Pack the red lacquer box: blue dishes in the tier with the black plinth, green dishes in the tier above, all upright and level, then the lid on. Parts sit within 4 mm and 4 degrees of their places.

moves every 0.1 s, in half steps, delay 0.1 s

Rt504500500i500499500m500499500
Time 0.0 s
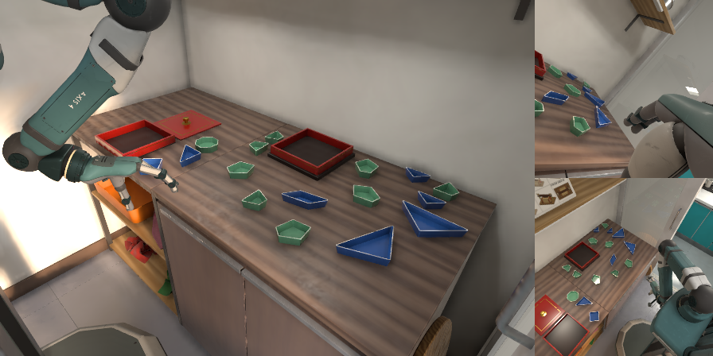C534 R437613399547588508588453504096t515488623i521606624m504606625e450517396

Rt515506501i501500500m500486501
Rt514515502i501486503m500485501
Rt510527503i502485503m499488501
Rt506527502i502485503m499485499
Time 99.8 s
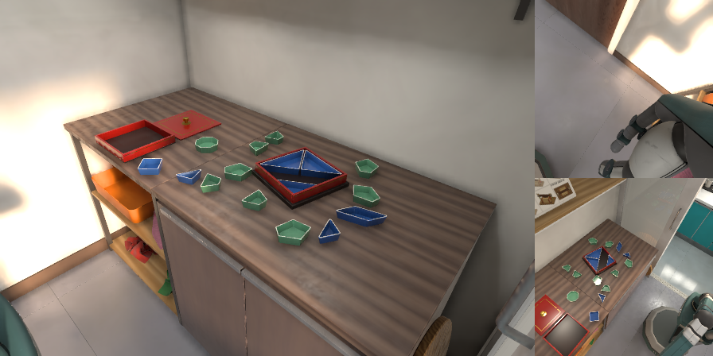C534 R310637420538580454449560562005t521530625i521558626m505541564e356546361

B518500516
R502500501 B530500531
B541501544
B551502553
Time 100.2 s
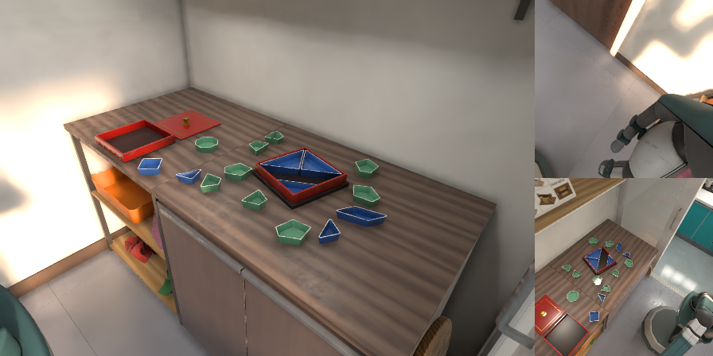C534 R309637422540580456446560560005t521530625i521558626m505541564e357546364

R500500500 B559503561
B565504564
R498500499 B568504568
B568504567
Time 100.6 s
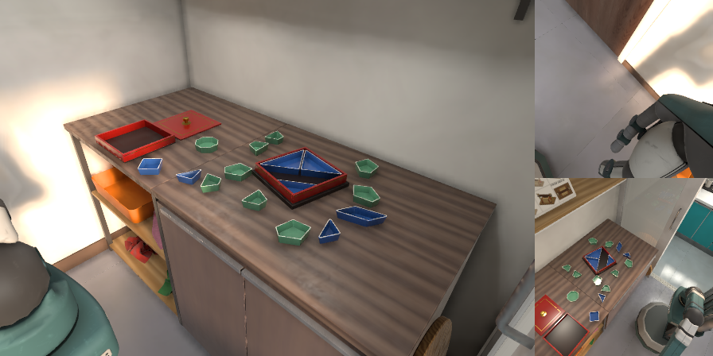C534 R304637426547580463437560550005t521530625i521558626m505541564e360546377

B566504565
B561504560
B554503553
B544502543
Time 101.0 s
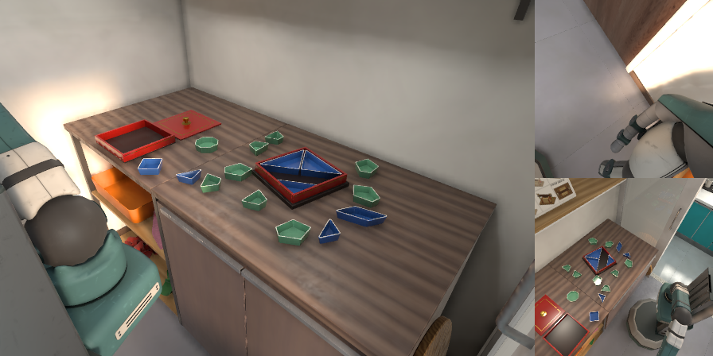C534 R297637430553580472429560537005t521530625i521558626m505541564e362546393

B534502533
R500500500 B522501521
B510501508
R503500503
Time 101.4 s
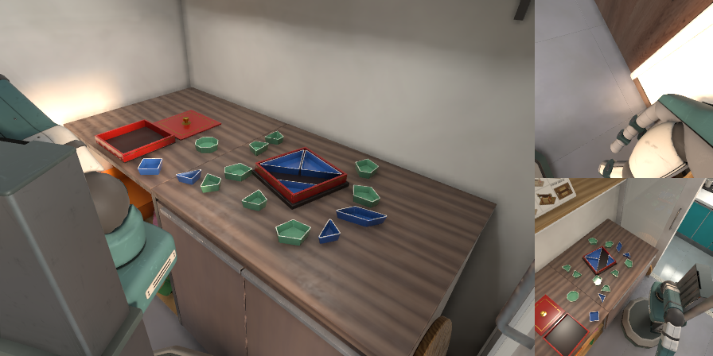C534 R293637432555580478425560530005t521530625i521558626m505541564e361546401

R503498500
hold
hold
hold
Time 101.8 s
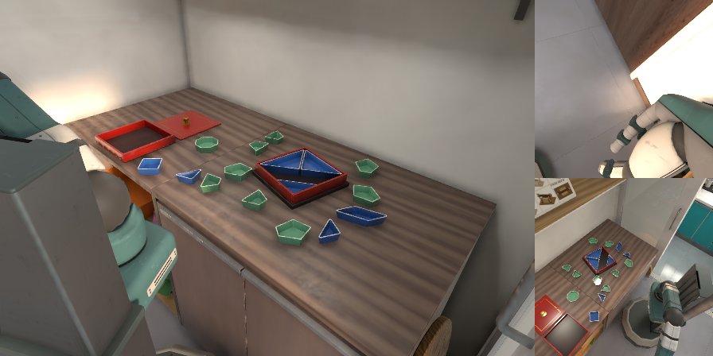C534 R294637433555580478425560530005t521530625i521558626m505541564e362546402

R525500508500506500500
R553502518500512500500
R586502527500520500500
R611502535500526500500
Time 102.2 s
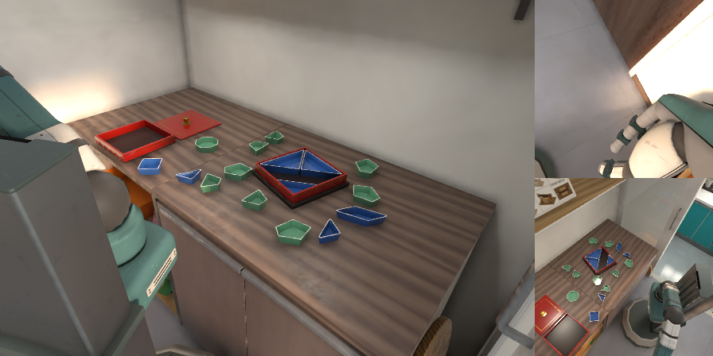C534 R299638435554580476427560533005t521530625i521558626m505541564e365543402

R626504539500530500500
R632504541500534500500
R632504541498536499500
R632504541498538499500
